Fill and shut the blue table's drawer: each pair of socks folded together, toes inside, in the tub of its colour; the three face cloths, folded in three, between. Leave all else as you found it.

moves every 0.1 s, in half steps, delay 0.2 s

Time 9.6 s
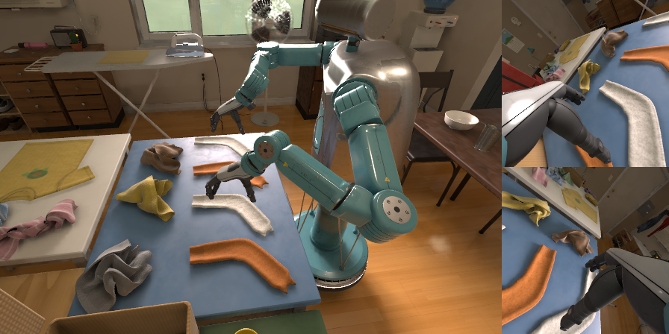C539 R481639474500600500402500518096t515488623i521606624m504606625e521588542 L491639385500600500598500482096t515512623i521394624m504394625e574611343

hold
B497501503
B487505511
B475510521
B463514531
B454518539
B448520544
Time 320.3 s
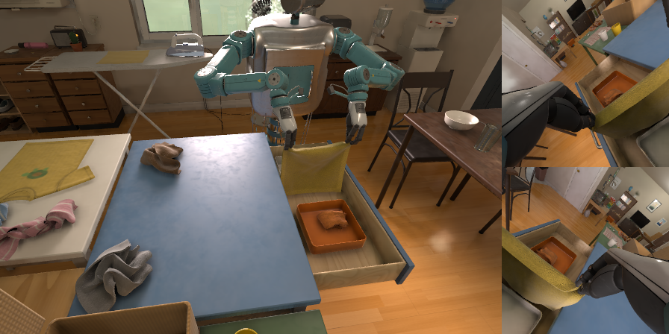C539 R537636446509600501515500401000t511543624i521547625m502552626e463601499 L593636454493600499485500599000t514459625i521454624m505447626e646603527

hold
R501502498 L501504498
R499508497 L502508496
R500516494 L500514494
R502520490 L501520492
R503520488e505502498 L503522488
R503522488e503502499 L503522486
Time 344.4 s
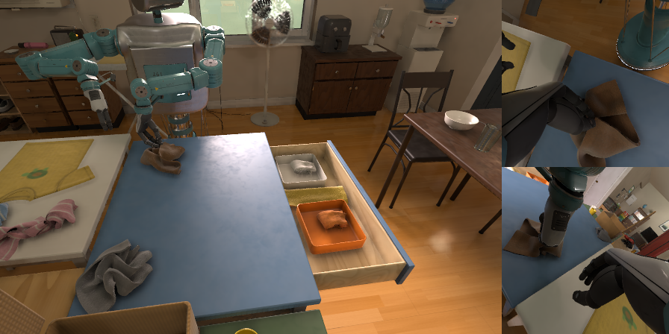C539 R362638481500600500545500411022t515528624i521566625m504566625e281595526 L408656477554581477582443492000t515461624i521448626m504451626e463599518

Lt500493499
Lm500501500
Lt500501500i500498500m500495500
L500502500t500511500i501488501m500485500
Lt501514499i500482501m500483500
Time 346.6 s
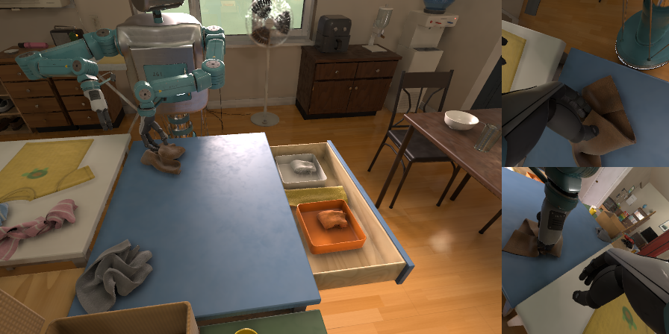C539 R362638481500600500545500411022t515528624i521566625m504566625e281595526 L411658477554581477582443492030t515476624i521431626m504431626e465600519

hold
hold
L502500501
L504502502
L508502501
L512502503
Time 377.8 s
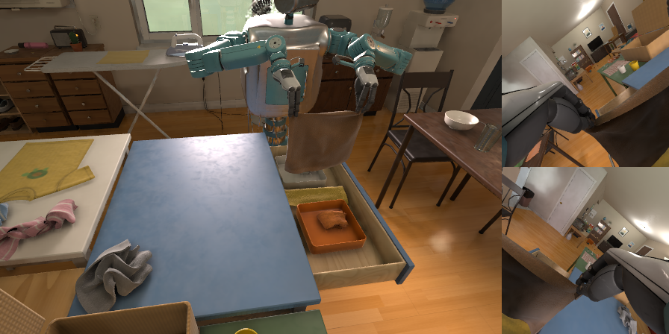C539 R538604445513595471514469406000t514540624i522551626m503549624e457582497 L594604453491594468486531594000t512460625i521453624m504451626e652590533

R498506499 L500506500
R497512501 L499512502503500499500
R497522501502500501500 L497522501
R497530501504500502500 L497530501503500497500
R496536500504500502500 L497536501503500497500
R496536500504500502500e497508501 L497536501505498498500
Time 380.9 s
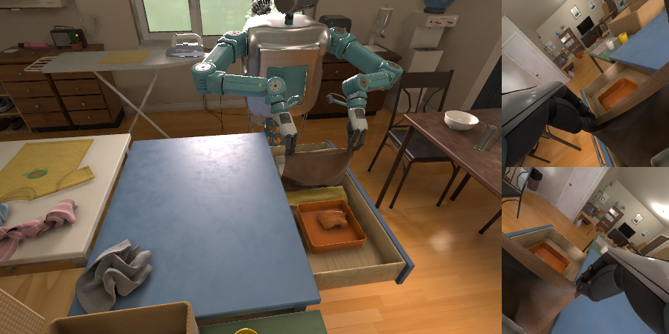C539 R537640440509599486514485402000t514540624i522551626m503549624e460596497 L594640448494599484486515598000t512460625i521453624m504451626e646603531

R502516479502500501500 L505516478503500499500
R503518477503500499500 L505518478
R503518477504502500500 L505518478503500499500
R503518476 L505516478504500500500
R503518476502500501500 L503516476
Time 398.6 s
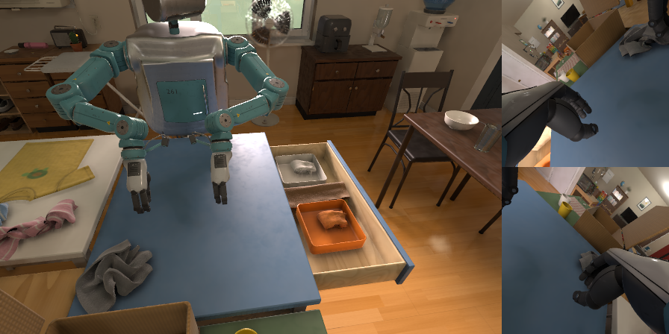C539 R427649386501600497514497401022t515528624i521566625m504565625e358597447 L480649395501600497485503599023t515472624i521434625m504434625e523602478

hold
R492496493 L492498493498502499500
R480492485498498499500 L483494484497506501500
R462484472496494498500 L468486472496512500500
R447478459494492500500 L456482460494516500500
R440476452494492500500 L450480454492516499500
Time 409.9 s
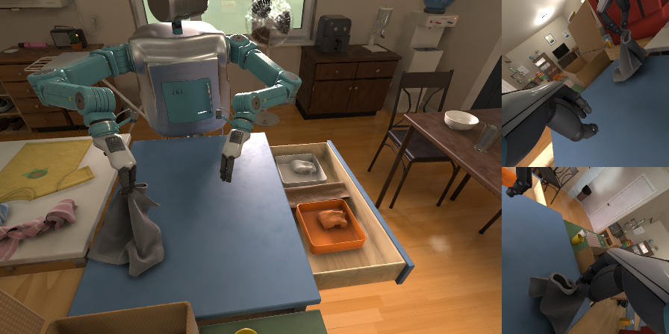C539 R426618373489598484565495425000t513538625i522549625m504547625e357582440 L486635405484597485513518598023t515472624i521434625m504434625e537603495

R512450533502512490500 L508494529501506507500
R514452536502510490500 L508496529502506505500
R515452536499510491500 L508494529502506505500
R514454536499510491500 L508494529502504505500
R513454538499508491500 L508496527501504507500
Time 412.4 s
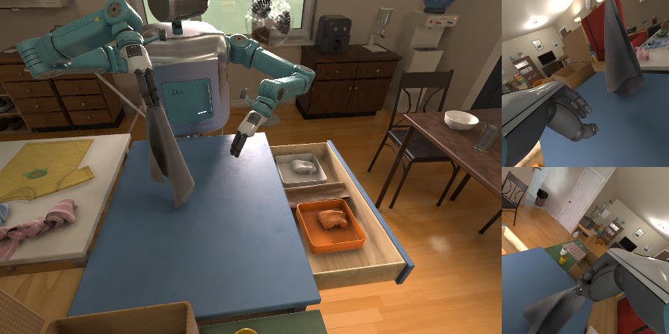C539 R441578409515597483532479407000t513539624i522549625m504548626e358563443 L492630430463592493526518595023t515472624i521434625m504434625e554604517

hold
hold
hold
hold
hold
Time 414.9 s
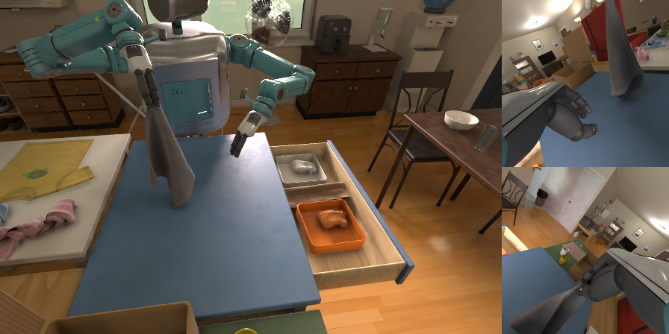C539 R441578409515597483532479407000t513539624i522549625m504548626e358563443 L492630430463592493526518595023t515472624i521434625m504434625e554604517

hold
hold
hold
hold
hold
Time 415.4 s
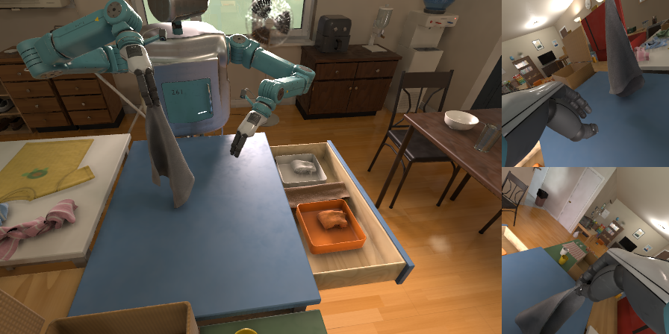C539 R441578409515597483532479407000t513539624i522549625m504548626e358563443 L492630430463592493526518595023t515472624i521434625m504434625e554604517

hold
hold
hold
hold
hold
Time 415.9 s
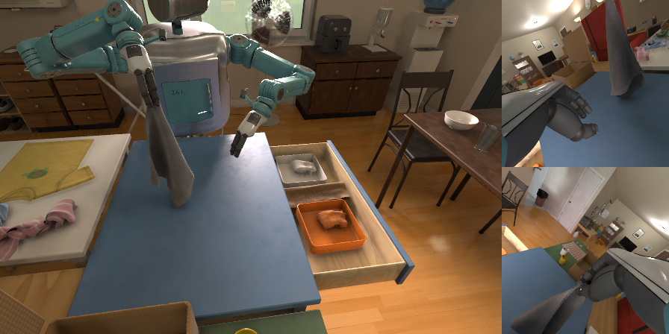C539 R441578409515597483532479407000t513539624i522549625m504548626e358563443 L492630430463592493526518595023t515472624i521434625m504434625e554604517

hold
hold
hold
hold
hold
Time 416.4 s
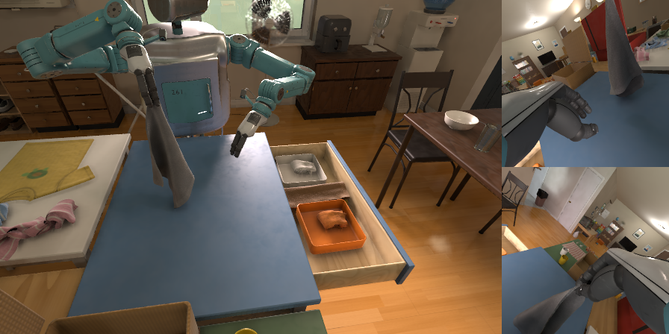C539 R441578409515597483532479407000t513539624i522549625m504548626e358563443 L492630430463592493526518595023t515472624i521434625m504434625e554604517

hold
hold
hold
hold
hold
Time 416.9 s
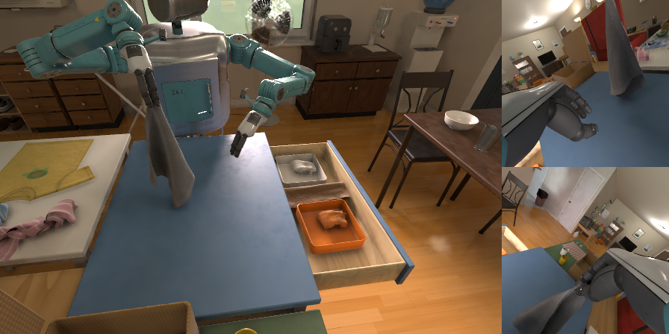C539 R441578409515597483532479407000t513539624i522549625m504548626e358563443 L492630430463592493526518595023t515472624i521434625m504434625e554604517

hold
hold
hold
hold
hold
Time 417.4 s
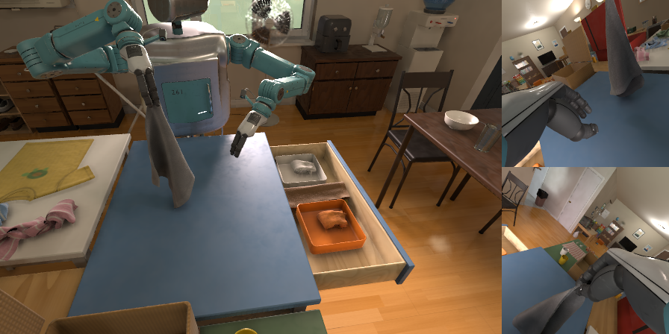C539 R441578409515597483532479407000t513539624i522549625m504548626e358563443 L492630430463592493526518595023t515472624i521434625m504434625e554604517

hold
hold
R502500501501502498500
R502500501502506496500
R501500503502510494500
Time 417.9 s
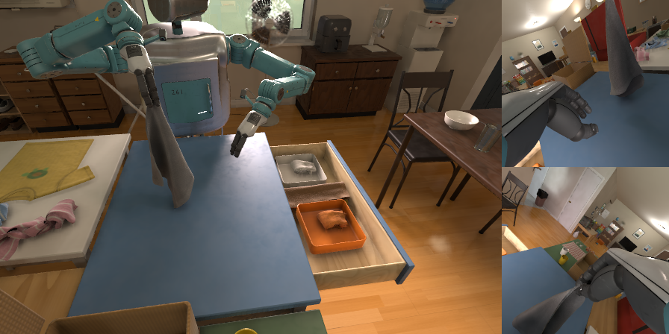C539 R441578409515597483531479407000t513539624i522549625m504548626e358563443 L492630430463592493526518595023t515472624i521434625m504434625e554604517

R503500503502514490500
R503500503503518488500
R503500503503518488500
R503500503502518490500
R503500503502518490500
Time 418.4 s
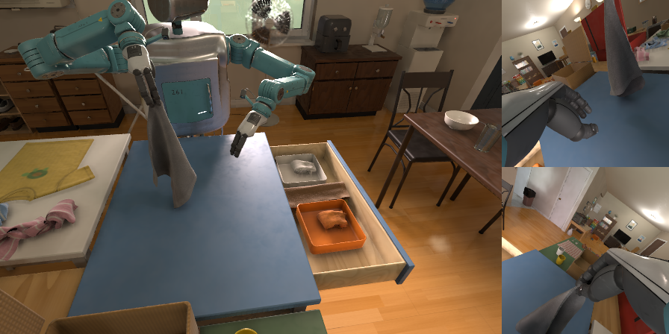C539 R442578410521596483518479404000t513539624i522549625m504548626e358563442 L492630430463592493526518595023t515472624i521434625m504434625e554604517

R503500503502516490500e502496501
R503500503503516488500
R501500503503516488500
R502500505505518489500
R502500505504518491500
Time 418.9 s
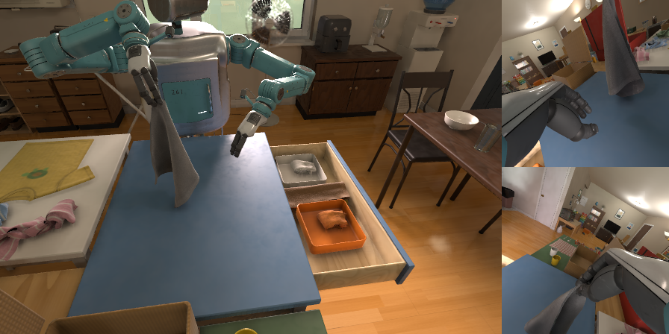C539 R443578410528594481501480402000t513539624i522549625m504548626e360563442 L492630430463592493526518595023t515472624i521434625m504434625e554604517

R503500503502516490500
R503500503503516488500
R503502503503518488500
R503502503502518490500
R503500503502518490500
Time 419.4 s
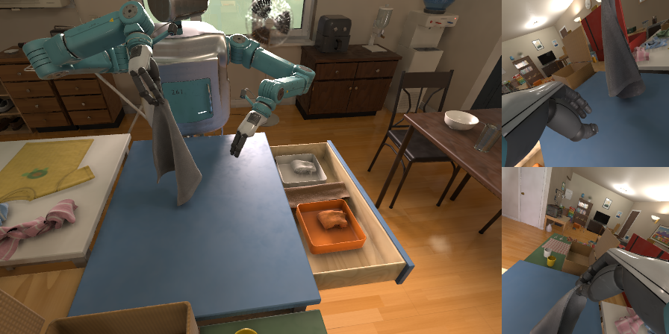C539 R444578411534592479484484403000t513539624i521548625m504548626e362563442 L492630430463592493526518595023t515472624i521434625m504434625e554604517

R503500503503516488500
R502500505505516489500e509494499
R502500505504518491500e507482505
R503500503502518490500e503474508
R503500503503518488500e503476508
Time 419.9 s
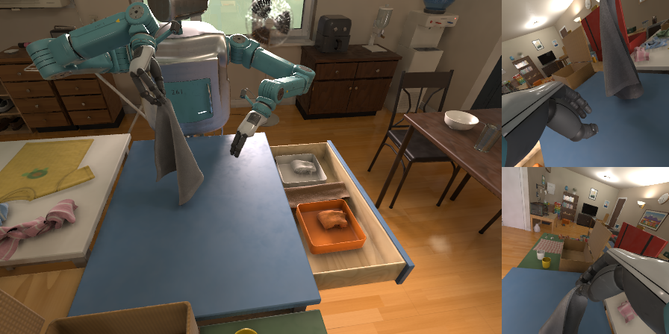C539 R445578412540588476467489406000t513539624i521548625m504548626e365563441 L492630429463592493526518595023t515472624i521434625m504434625e554603517

R503500503503516488500e503478508
R503500503502516490500e504472510
R504500506502516490500e504472510
R504500506503518488500
R503502503505516489500
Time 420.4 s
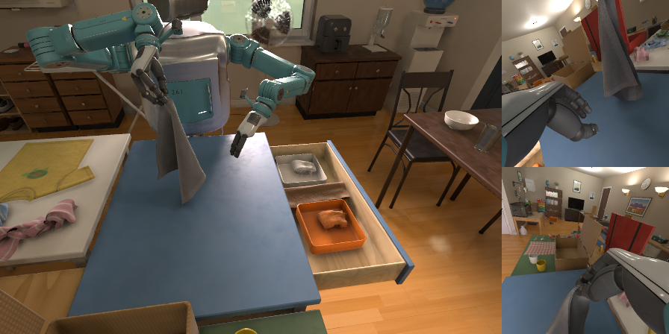C539 R446578413544585470452494412000t513539624i521548625m504548626e366556443 L492630429463592493526518595023t515472624i521434625m504434625e554604517

R502502501503512493500
R501500503502508496500
R501498503501504498500
hold
hold
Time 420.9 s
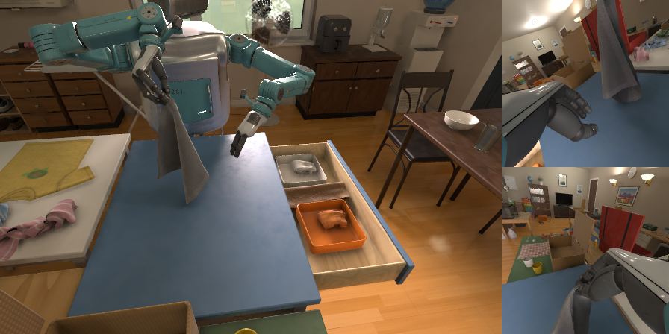C539 R447578414547582467442500418000t513539624i521548625m504548626e369555444 L492630430463592493526518595023t515472624i521434625m504434625e554603517

hold
hold
hold
hold
hold
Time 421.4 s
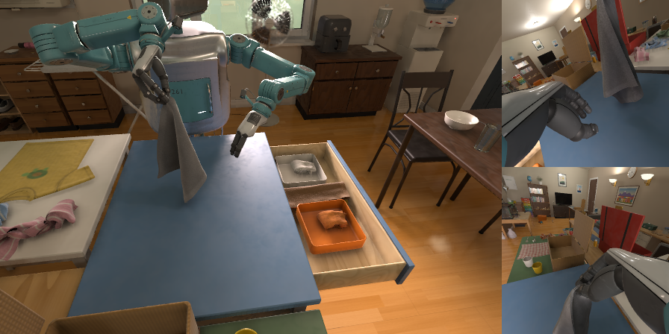C539 R447578414547582467442500418000t513539624i521548625m504548626e369554444 L492630430463592493526518595023t515472624i521434625m504434625e554603517

hold
hold
hold
hold
hold
hold
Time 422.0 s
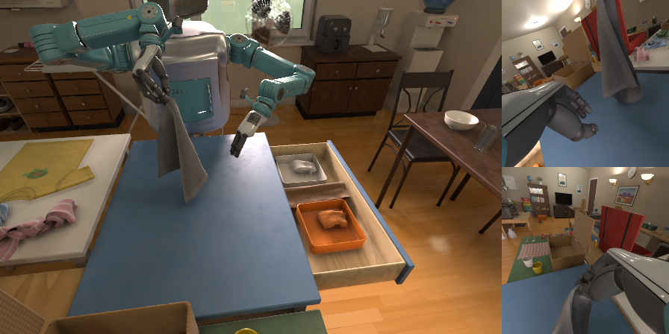C539 R447578414547582467442500418000t513539624i521548625m504548626e369554444 L492630430463592493526518595023t515472624i521434625m504434625e554603517

hold
hold
hold
hold
hold
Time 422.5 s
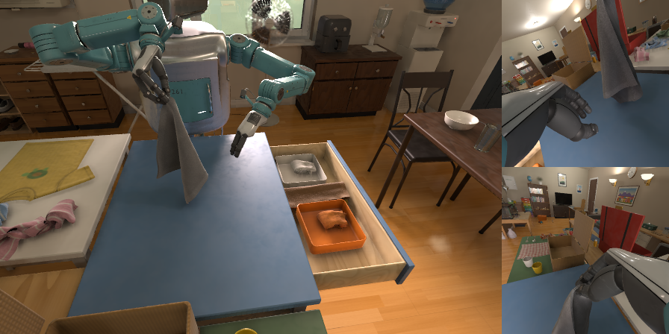C539 R447578414547582467442500418000t513539624i521548625m504548626e369554444 L492630430463592493526518595023t515472624i521434625m504434625e554603517

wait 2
L497498503501496503500
L493498506500492504500
L487496512501484509500
L481494516501478513500
L479494520502474516500
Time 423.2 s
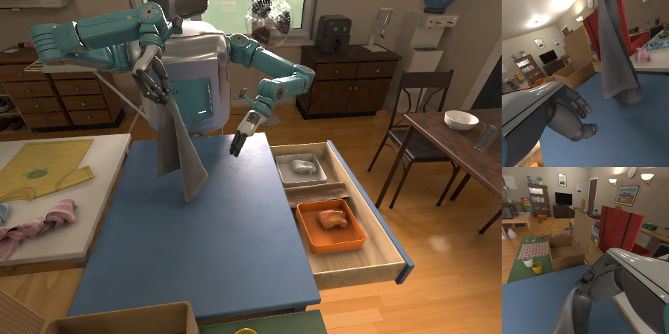C539 R447578414547582467442500418000t513539624i521548625m504548626e369554444 L491630430461592492523518596023t515472624i521434625m504434625e554604517

L477494519502474516500
L477496519501474518500
L478496517501474518500
L478496517502472516500
L477496514502472516500
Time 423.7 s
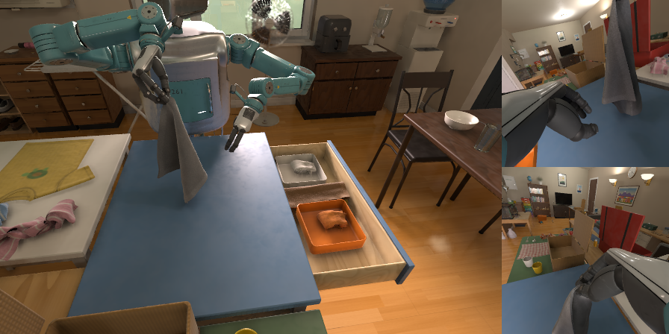C539 R447578414547582467442500418000t513539624i521548625m504548626e369554444 L485628434452586483498518598023t515472624i521434625m504434625e555607521

L476498512500474515500
L477498510500474517500
L477498508501474518500
L478498506502474516500e482524486
L479500504500474515500e479526483
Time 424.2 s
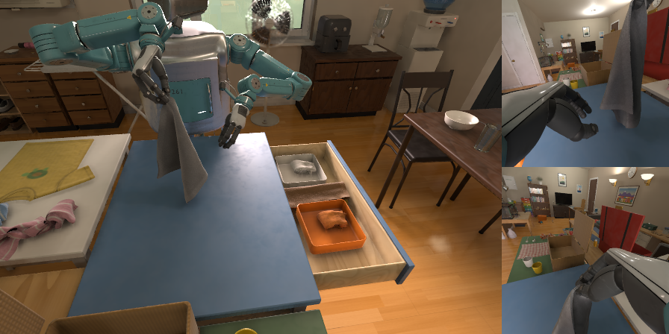C539 R447578414547582467442500418000t513539624i521548625m504548626e369554444 L479627438445578471471515595023t515472624i521434625m504434625e552614522

L478502502498474514500e473532482
R500500500 L478504502497474514500e468538483
L477502499492474514500e464540483
L477504499490472513500e459542483
L477504499489472511500
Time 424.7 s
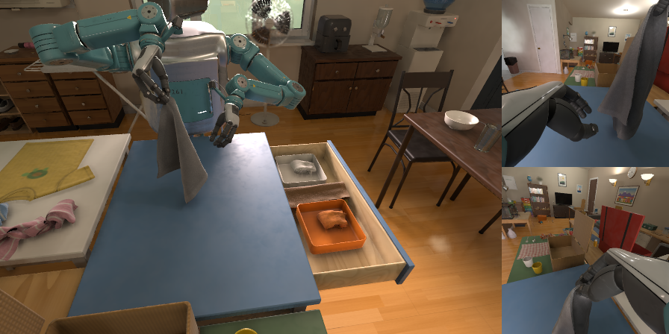C539 R447578414547582467442500418000t513539624i521548625m504548626e369555444 L473627438443570457448509585023t515472624i521434625m504434625e545622518

L476504501489474511500
L476504501489474511500
L477504499491474511500
L477506499491472511500
L477506499489472511500
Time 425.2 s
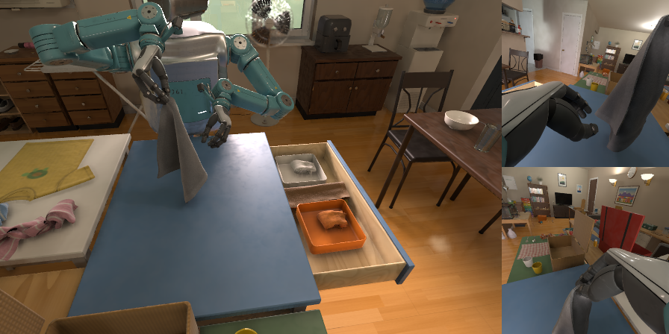C539 R447578414547582467442500418000t513539624i521548625m504548626e369555444 L467627437449558437427509568023t515472624i521434625m504434625e533633514

L475506498488474513500
L475506498490474513500e442522487
L475508498491472511500e441518485
L475508498489472511500
L475510498491474511500
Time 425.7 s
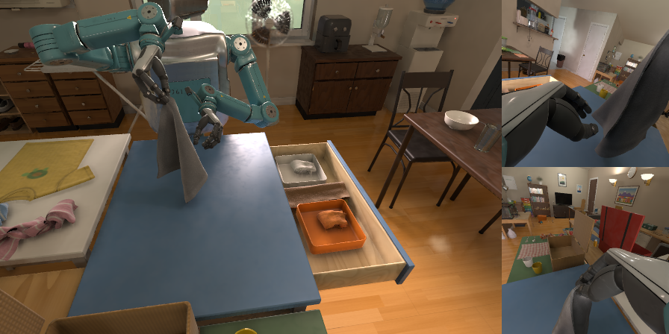C539 R447578414547582467442500418000t513539624i521548625m504548626e369555444 L461628437460547421412505547023t515472624i521434625m504434625e517642510

L482506497493482508500
L489504500496488505500
R500500500 L496502500
hold
hold
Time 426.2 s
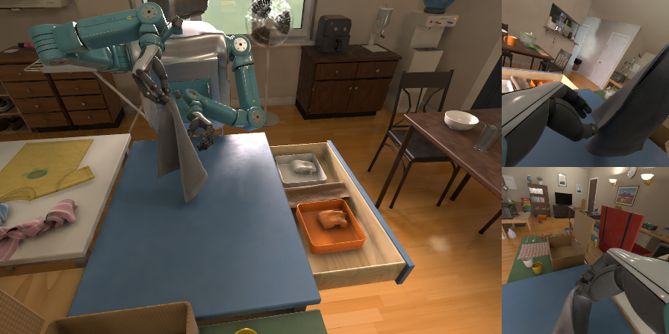C539 R447578414547582467442500418000t513539624i521548625m504548626e369555444 L456630436474538411404500529023t515472624i521434625m504434625e504645509

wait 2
L497502497
L494504493
L489506489
L486508486
L487508484
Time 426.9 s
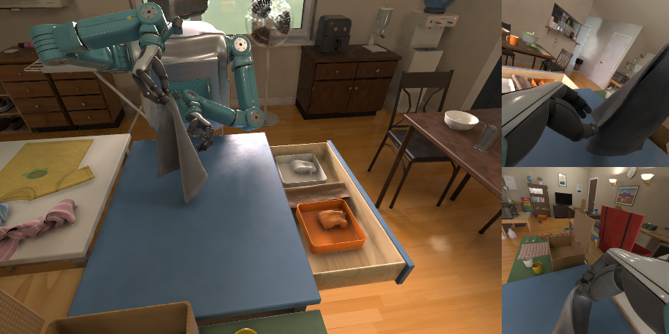C539 R447578414547582467442500418000t513539624i521548625m504548626e369555444 L456630435474538411404500528023t515472624i521434625m504434625e503645509

L491508485
L497506486
L502506486e503494493
L502506486
L503506486
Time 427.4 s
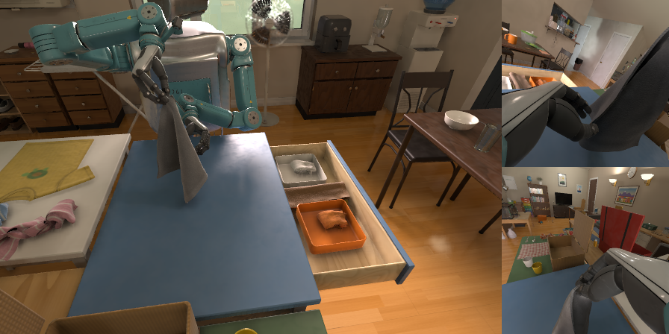C539 R447578414547582467442500418000t513539624i521548625m504548626e369555444 L453632431474538411404500528023t515472624i521434625m504434625e500645507

L503504486
L503504486
L502502490
L502502494
L502500496
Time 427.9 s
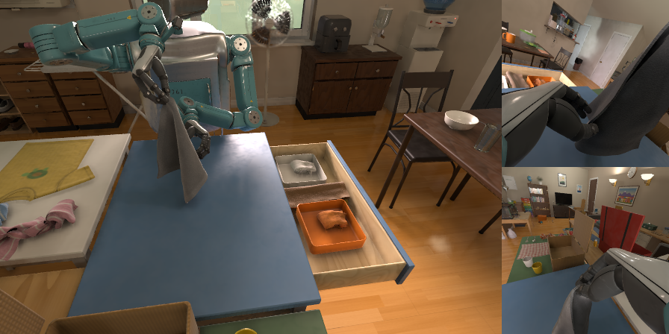C539 R447578414547582467442500418000t513539624i521548625m504548626e369555444 L454634427474538411404500528023t515472624i521434625m504434625e501644506

L501500498
hold
hold
hold
hold
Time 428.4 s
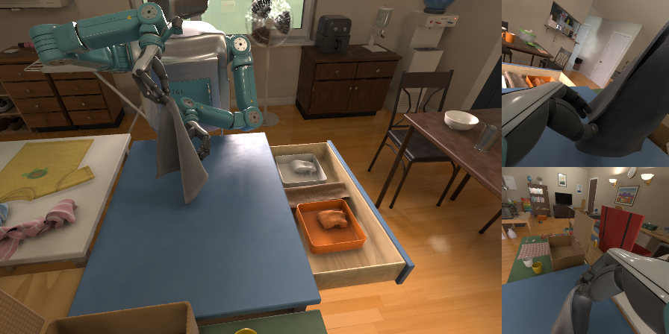C539 R447578414547582467442500418000t513539624i521548625m504548626e369555444 L454634426474538411404500528023t515472624i521434625m504434625e501644506

hold
hold
hold
hold
hold
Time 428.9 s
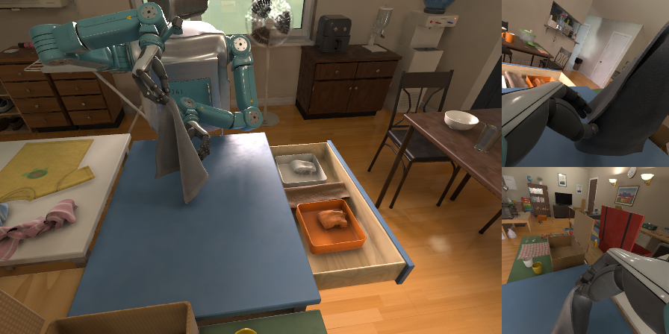C539 R447578414547582467442500418000t513539624i521548625m504548626e369555444 L454634426474538411404500528023t515472624i521434625m504434625e501644506

hold
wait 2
L501502498
L499502497
L499504497
L499504497
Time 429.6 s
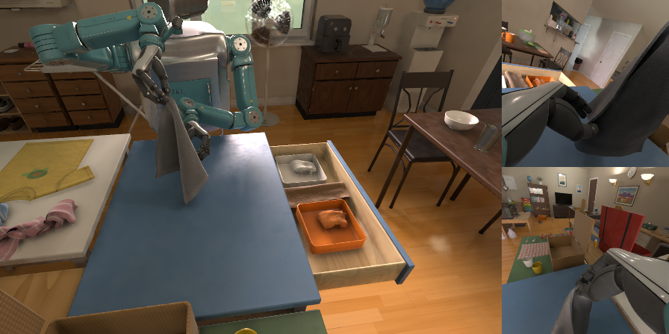C539 R447578414547582467442500418000t513539624i521548625m504548626e369555444 L454634426474538411404500528023t515472624i521434625m504434625e501644506

hold
hold
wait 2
Lt500495500i500504500m500505500
hold
Li500504500m500505500
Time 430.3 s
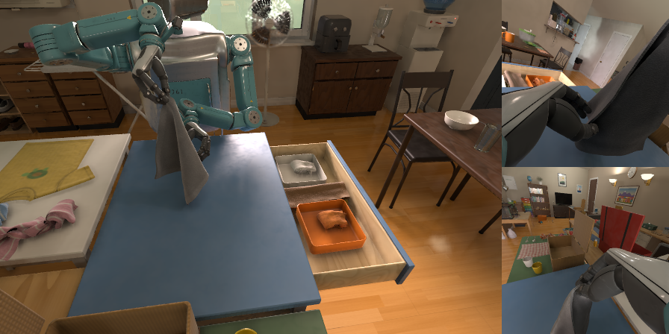C539 R447578414547582467442500418000t513539624i521548625m504548626e369555444 L454635426474538411404500528022t515472624i521435625m504434625e501644506

Lt500496500i500504500m500505500
Lt499496500i500504500m500505500
Lt499496500i500505500m500505500
Lt500495500i500505500m500505500
Lt500495500i500505500m500505500
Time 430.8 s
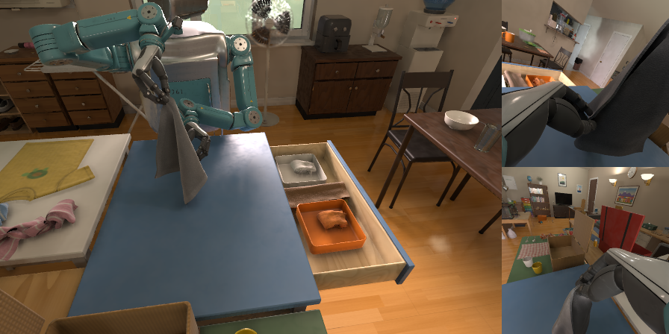C539 R447578414547582467442500418000t513539624i521548625m504548626e369555444 L454635426474538411404500528008t515465624i521441625m504443625e501644506

Lt500495500i500505500m500505500
Lt500494500i500506500m500506500
Lt500492499i500507499m500506499
Lt500494499i500507498m500503499
Lt502480493i499514495m500507496
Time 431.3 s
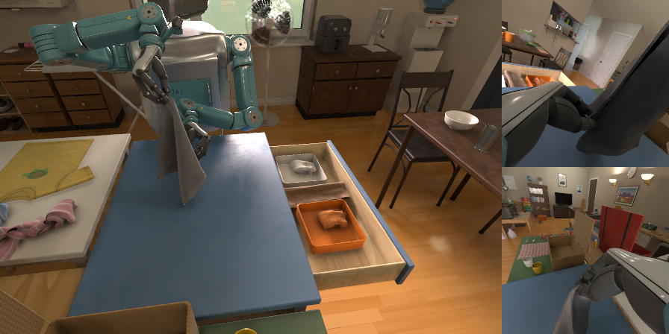C539 R447578414547582467442500418000t513539624i521548625m504548626e369555444 L454635426474538411404500528000t515462626i521446627m504449626e501644506

Lt504466484i497523489m501512493
Lt505456475i496529484m501515491
hold
hold
hold
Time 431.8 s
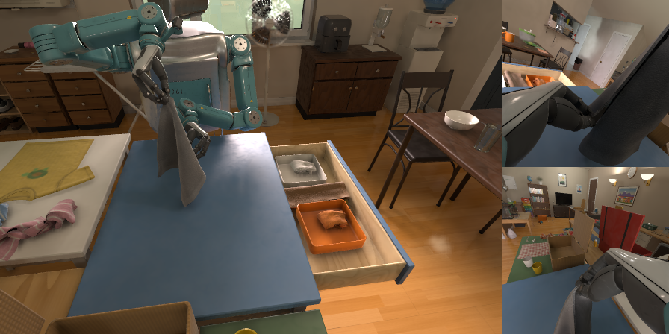C539 R447578414547582467442500418000t513539624i521548625m504548626e369555444 L454635426474538411404500528000t515460625i522448626m504453625e501644506

hold
hold
hold
hold
hold
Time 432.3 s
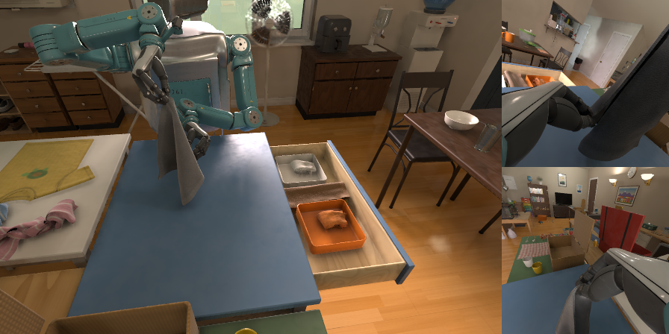C539 R447578414547582467442500418000t513539624i521548625m504548626e369555444 L454635426474538411404500528000t515459625i522448626m505453625e501644506

hold
hold
hold
hold
hold
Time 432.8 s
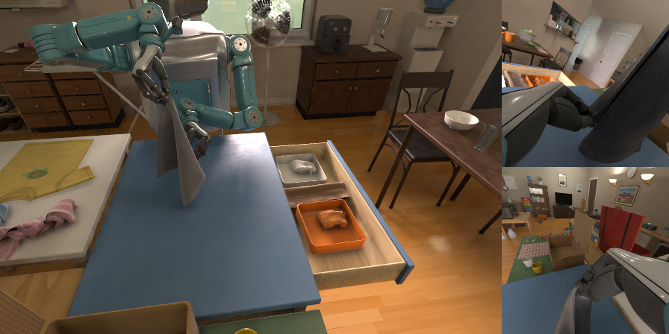C539 R447578414547582467442500418000t513539624i521548625m504548626e369555444 L454635426474538411404500528000t515459625i522448626m505453625e501644506

hold
hold
hold
hold
hold
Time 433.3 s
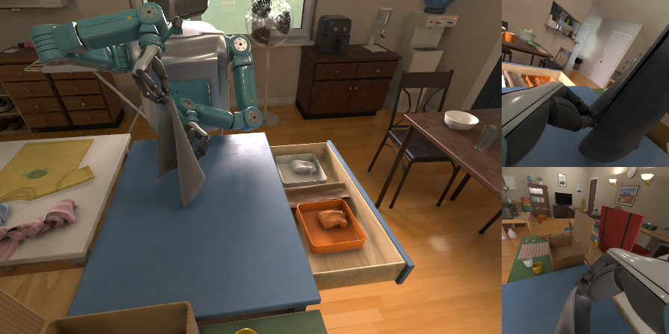C539 R447578414547582467442500418000t513539624i521548625m504548626e369555444 L454635426474538411404500528000t515459625i522448626m505453625e501644506

hold
hold
R500500500500498500500 L504496502500504500500
R499500497499494502500 L511492505503508499500
R498502495500488506500 L522484509508516497500
R499504493501482509500 L530478512510524496500e562484506
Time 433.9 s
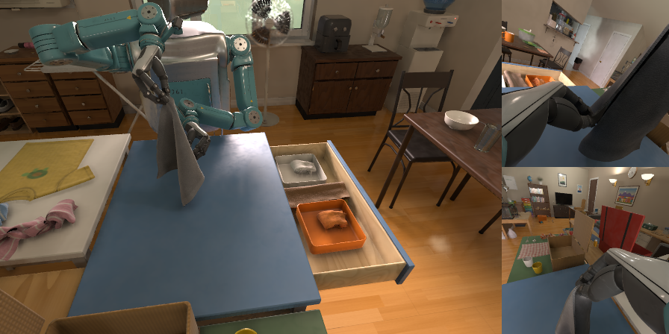C539 R447578414547582467443500418000t513539624i521548625m504548626e368555444 L454634426473538411404500529000t515459625i522448626m505453625e502644506

R499504493500478511500 L533474514510528496500e572478508
R497502492500478511500 L536472512511528494500
R497504490500480511500 L537470509512528492500
R497504490501480509500 L537470504510526491500
R497506490498480510500 L539468501512524487500t506459476
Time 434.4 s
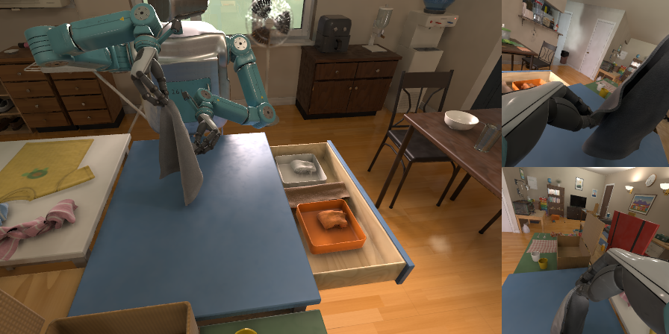C539 R446579412545586475457496410000t513539624i521548625m504548626e365556444 L461629429458546422412500548000t515459625i522448626m505453625e517640508

R498506488498480510500 L539466499511522483500
R498508488498480510500e487500501 L541464495510522480500e554448494
R498508488496482509500 L542464491510522480500e554444494
R499506487496482509500 L543462489512522481500e547444495
R499508487496480509500 L541462489512520481500e540444497
